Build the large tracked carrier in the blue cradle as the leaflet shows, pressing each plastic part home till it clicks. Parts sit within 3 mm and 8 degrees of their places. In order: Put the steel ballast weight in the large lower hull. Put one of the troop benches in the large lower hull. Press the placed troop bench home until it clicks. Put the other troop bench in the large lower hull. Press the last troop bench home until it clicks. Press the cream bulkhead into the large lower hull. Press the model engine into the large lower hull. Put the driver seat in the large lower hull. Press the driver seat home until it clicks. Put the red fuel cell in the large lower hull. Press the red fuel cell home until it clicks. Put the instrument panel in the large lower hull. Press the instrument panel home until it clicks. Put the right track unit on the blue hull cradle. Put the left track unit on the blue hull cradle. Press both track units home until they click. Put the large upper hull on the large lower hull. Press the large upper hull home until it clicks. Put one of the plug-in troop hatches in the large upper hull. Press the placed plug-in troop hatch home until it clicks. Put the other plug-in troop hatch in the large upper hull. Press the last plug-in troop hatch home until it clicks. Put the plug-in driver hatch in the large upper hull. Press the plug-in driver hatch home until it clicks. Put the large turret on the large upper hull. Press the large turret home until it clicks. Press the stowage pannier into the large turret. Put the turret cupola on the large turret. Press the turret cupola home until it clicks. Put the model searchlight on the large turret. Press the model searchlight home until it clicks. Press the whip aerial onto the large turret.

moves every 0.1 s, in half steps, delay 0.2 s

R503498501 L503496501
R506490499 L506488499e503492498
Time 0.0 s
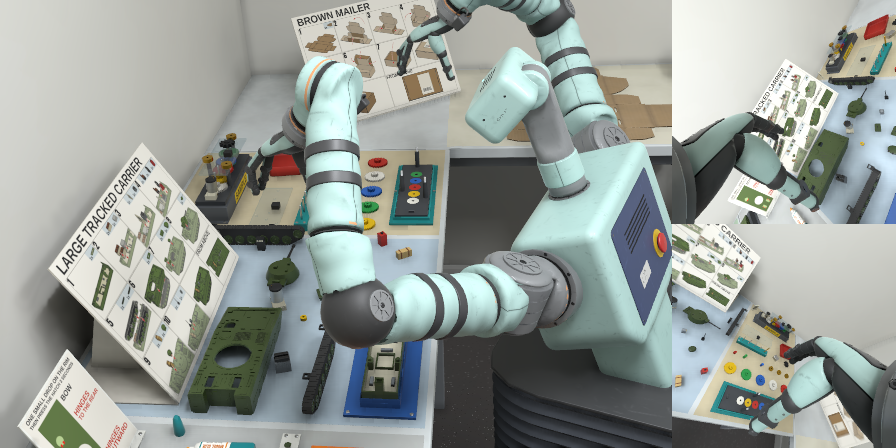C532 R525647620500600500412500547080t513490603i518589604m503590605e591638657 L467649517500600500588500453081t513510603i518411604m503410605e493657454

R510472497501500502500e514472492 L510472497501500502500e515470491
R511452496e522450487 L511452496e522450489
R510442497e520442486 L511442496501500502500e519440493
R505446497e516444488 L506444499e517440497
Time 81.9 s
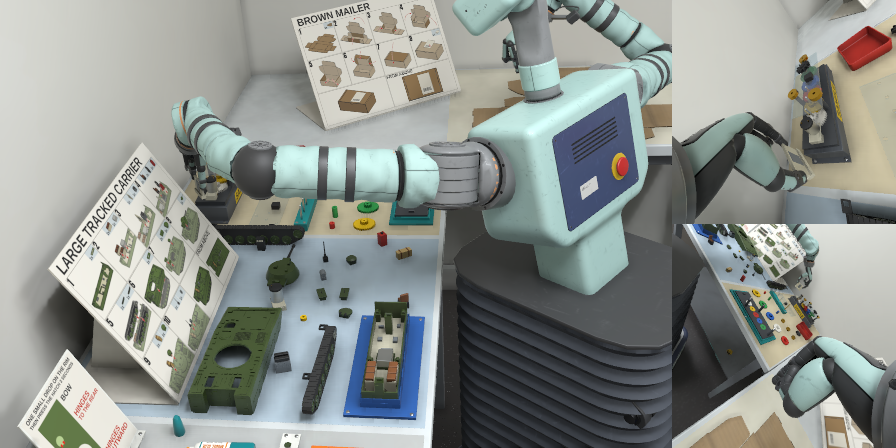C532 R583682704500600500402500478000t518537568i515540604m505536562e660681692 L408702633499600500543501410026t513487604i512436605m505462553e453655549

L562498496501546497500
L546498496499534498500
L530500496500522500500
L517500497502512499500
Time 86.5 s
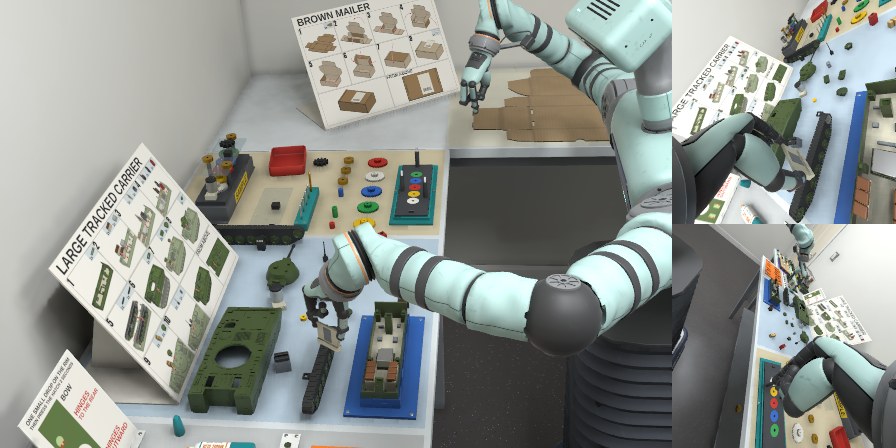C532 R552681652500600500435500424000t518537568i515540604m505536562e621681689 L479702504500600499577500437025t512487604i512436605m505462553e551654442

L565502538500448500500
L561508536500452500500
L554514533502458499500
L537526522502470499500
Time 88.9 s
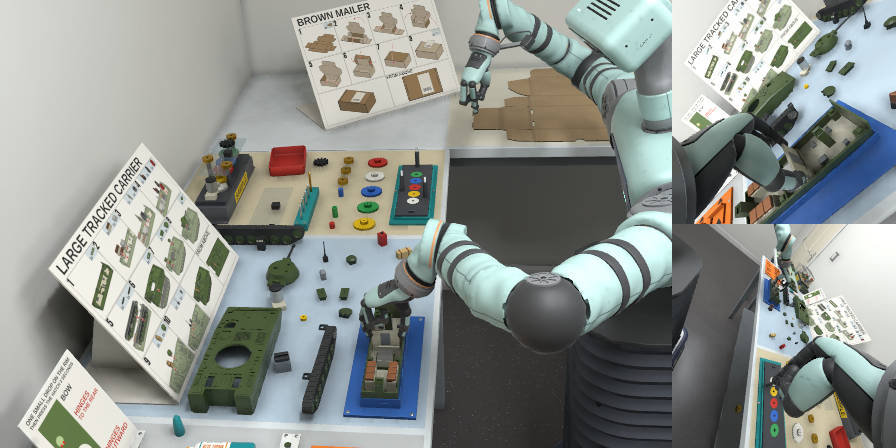C532 R552682652500600500435500424000t518537568i515540604m505536562e621681689 L499717517500600502599500488025t512487604i512436605m505462553e548655445

L502500499
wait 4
Lt501478496i503522495m500500501
Lt503465489i505534487
L502504499t504458484i506540482
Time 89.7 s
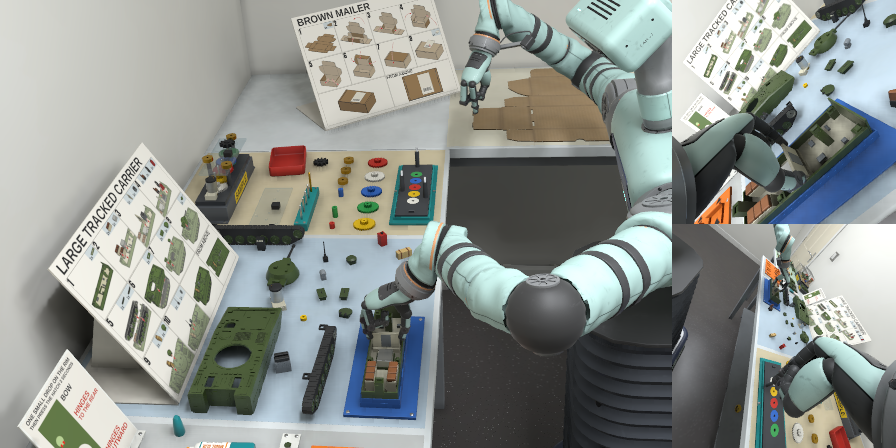C532 R552682652500600500435500424000t518537568i515540604m505536562e621681689 L499718517500600502599500488025t512487604i512436605m505462553e547656445

L502508499t505458483i506540481
L502512499m500500499
L502514499
L501516497t506458483
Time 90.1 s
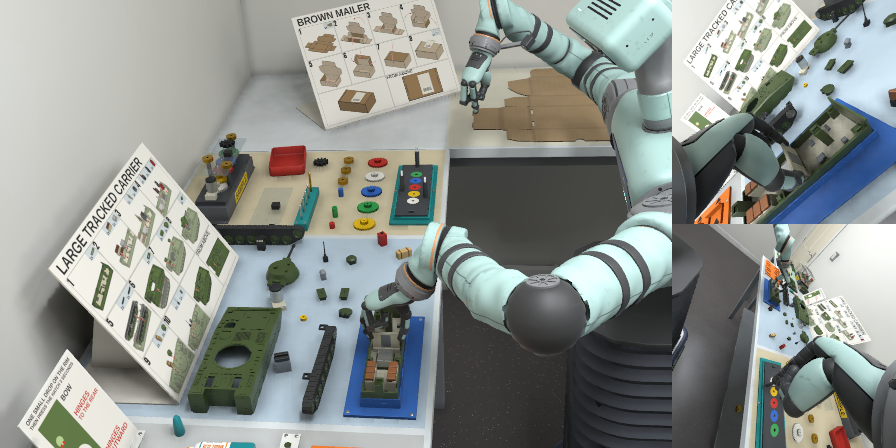C532 R552681652500600500435500424000t518537568i515540604m505536562e621681689 L499718517499600502599501488024t511486604i513437605m505462554e547656445

L501518497
hold
hold
hold
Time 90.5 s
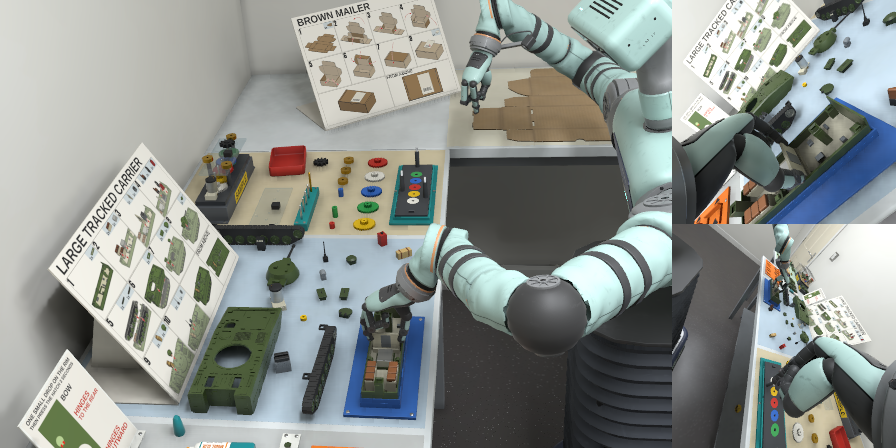C532 R552682652500600500435500424000t518537568i515540604m505536562e621681689 L499719517499600502599501488024t511486604i513436605m505462553e547657445

L501504497
L501496497
L501494497
L502494499
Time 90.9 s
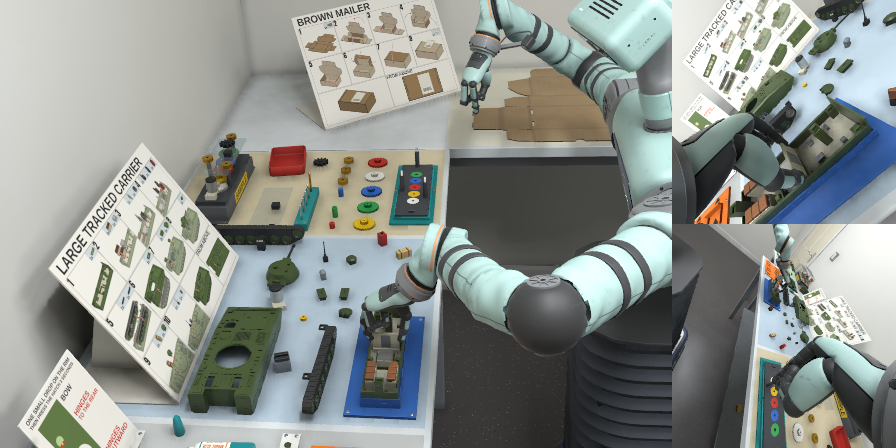C532 R552682652500600500435500424000t518537568i515540604m505536562e621681689 L499719517500600502599501488024t511486604i513437605m505462553e547656445

L502494499
hold
hold
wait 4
L502500499
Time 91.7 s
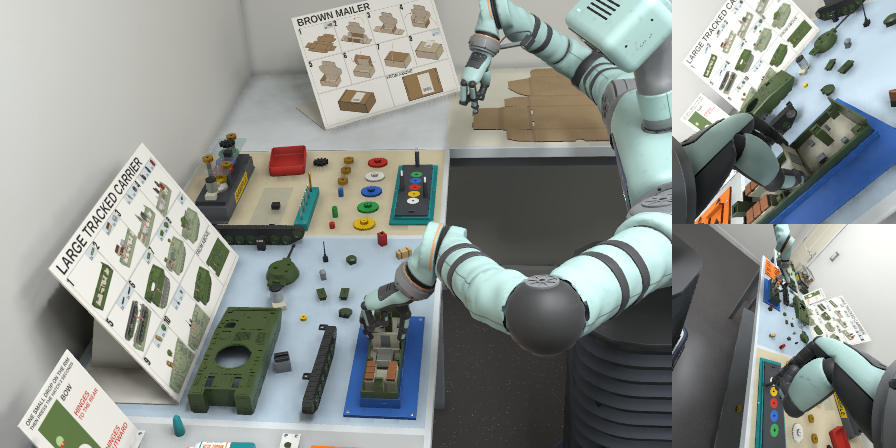C532 R552681652500600500435500424000t518537568i515540604m505536562e621681689 L499718517500600502599500488024t511486604i513437605m505462553e547656445

L502502499t504466489i504532489
Lt501488498i501511498
Lt500501500i499500500
Lt500501500i499499500
Lt500501500i500499500
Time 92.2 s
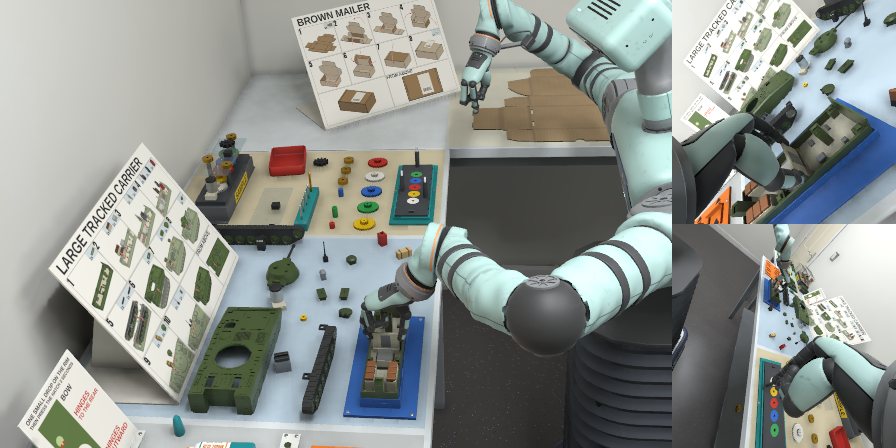C532 R552681652500600500435500424000t518537568i515540604m505536562e621681689 L499718517500600502599501488025t512487604i514436605m505462553e547656445

Lt500501500i500498500
Lt500505500i500495500m500500501
Lt501508500i500491500m500501505
Lt501505500i500494500m500500505
Lt501501500i500499500m500500505
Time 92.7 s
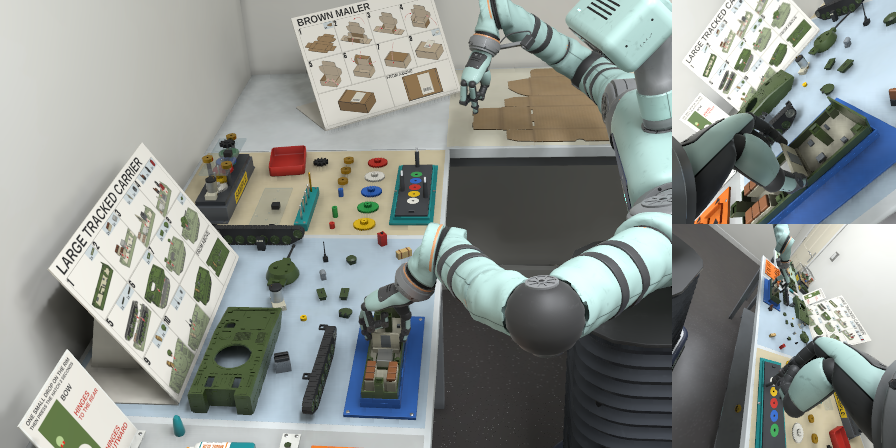C532 R552682652500600500435500424000t518537568i515540604m505536562e621681689 L499719517500600502599500488029t511490605i513433605m505462553e547656445

Lt501498500m500500505
hold
hold
L503486498t500499500m500500501e499490505
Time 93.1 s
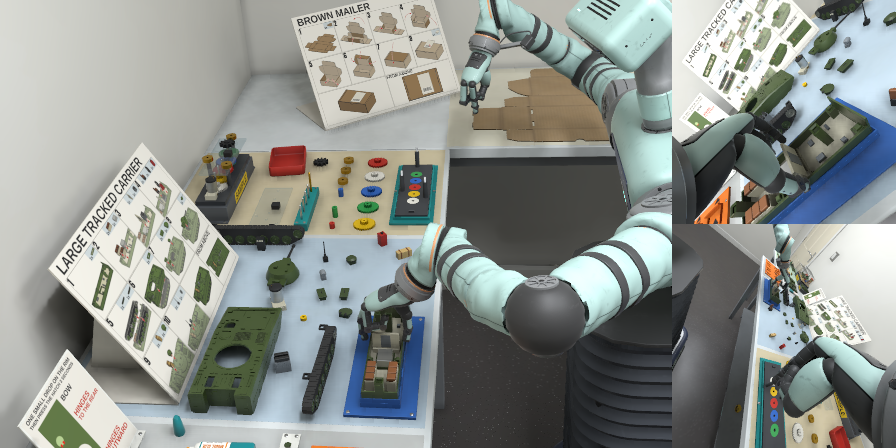C532 R552682652500600500435500424000t518537568i515540604m505536562e621681689 L499719517500600502599500488036t512494605i513428605m505463559e547656445

L503474498m500500501e503480501
L502462499
L503454501
L502458499
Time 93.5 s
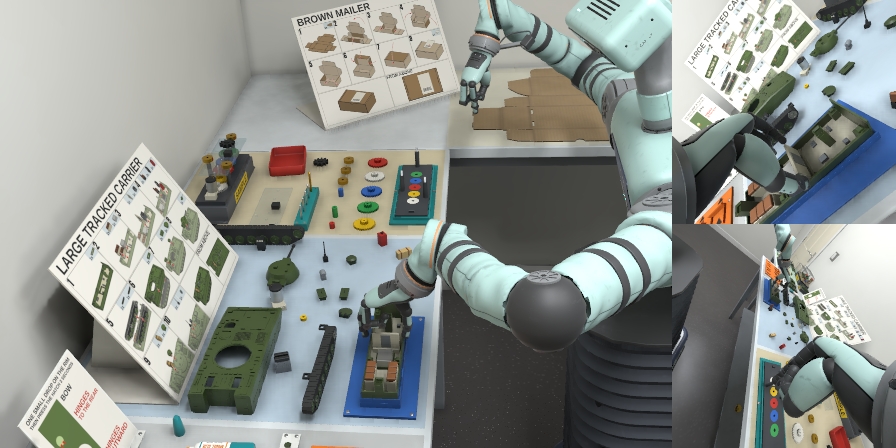C532 R552681652500600500435500424000t518537568i515540604m505536562e621681689 L499716517500600502599501488034t513493605i513428605m505463562e548654445

L502470499
L502484499
hold
hold
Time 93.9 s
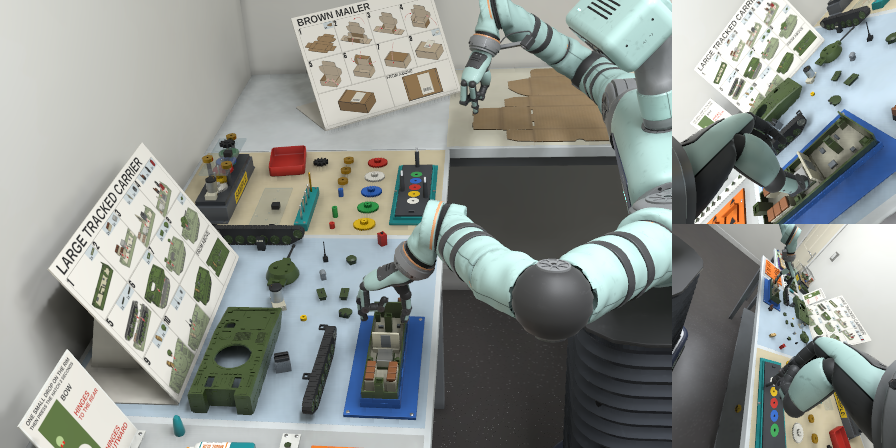C532 R552682652500600500435500424000t518537568i515540604m505536562e621681689 L499708517500600502599500488034t513493605i513428605m505463562e549650445

hold
Lt500502500i500498500m500500503
Lt500507501i502492501m499497519
Lt500513500i504486500m498479536
Lt500515498i504486498m498459537
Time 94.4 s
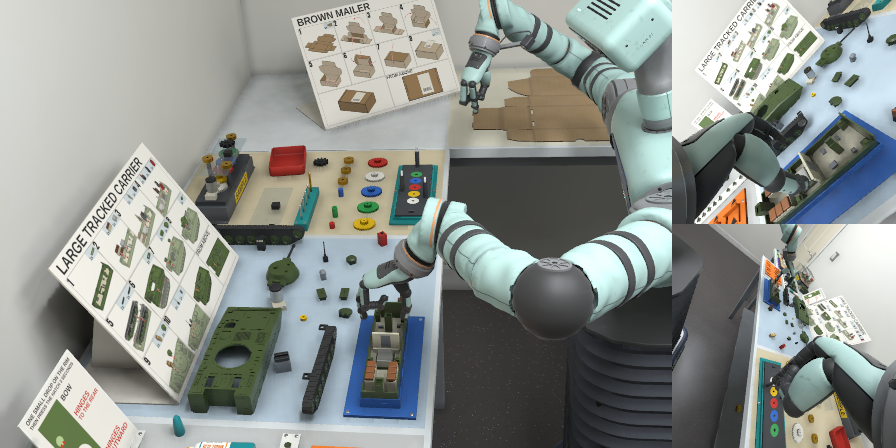C532 R552682652500600500435500424000t518537568i515540604m505536562e621681689 L499708517500600502599500488035t513494605i513427605m505463564e549650445

Lt500511498i503491498m499451523
Lm500468508
Lm500482500
Lm500493500
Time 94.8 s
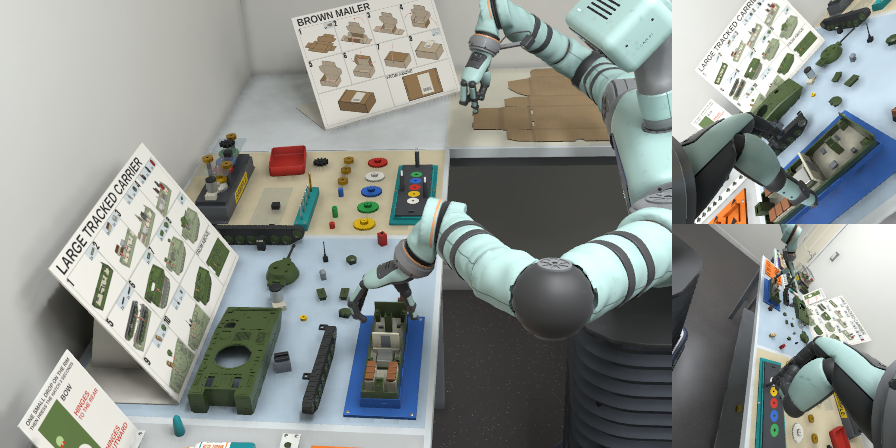C532 R552682652500600500435500424000t518537568i515540604m505536562e621681689 L499708517500600502599500488079t512509604i517413605m503421605e549650445

hold
L499496498500502500500t500498501i500503501m500504500
L490496499500508500500t500492501i500509501m500511500
L480498498500518500500t500489501i500512501m500512500
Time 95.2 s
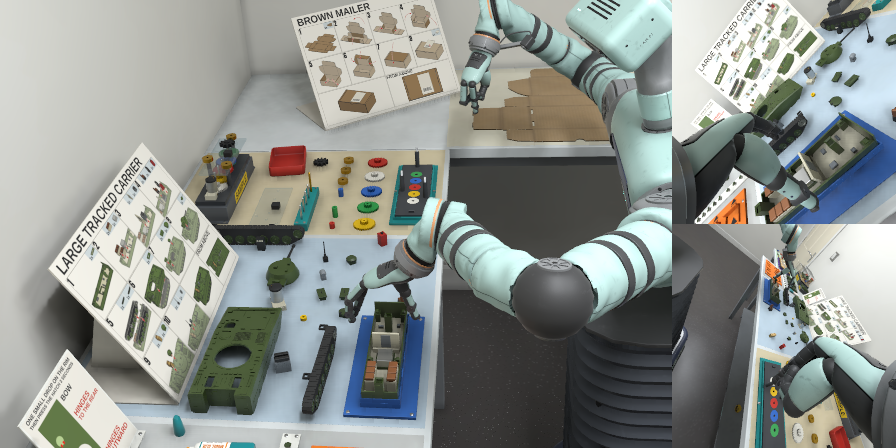C532 R552682652500600500435500424000t518537568i515540604m505536562e621681689 L499708517500600502599500488081t512511603i517412605m503410605e549650445

L466498497500532500500t500488501m500512500
L451498496500544500500m500512500
L439498495500554500500t500494499i500505499m500512500
L431498494498560501500t500497498i500508499m500512500
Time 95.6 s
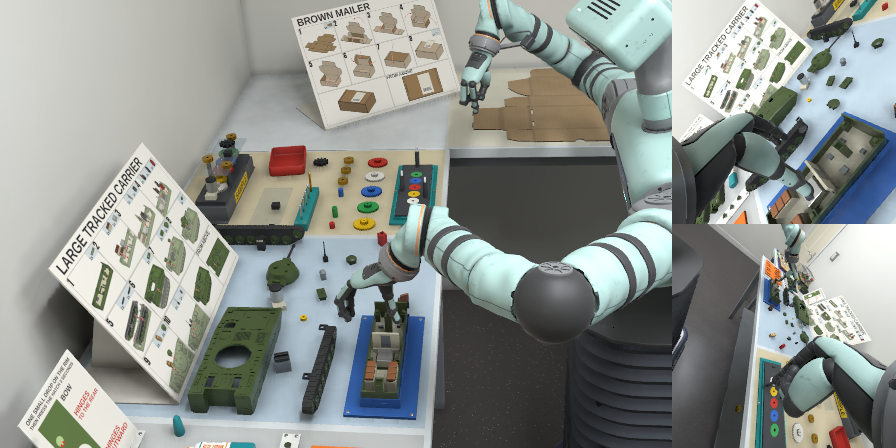C532 R552682652500600500435500424000t518537568i515540604m505536562e621681689 L493708517501600501595500469061t512499606i517425606m503425605e549651444

L429496493499562503500t500493499i500509499m500505500
L430496495499562503500t500490500i500510500m500505500
L430496495499564503500t500489500i500505500
L430498495499564503500t500496500i500504500
